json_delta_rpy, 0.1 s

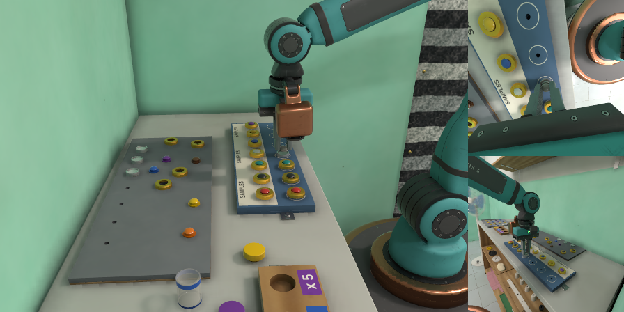R 429 78 44, -1 0 -100, -98 -19 1, 16. Camera 401 948 414, 14 -90 -42, -99 -15 -2

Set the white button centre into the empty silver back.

{"arm": {"position": {"x": -0.1, "y": 0.0, "z": -1.5}, "grip": 0.10}}
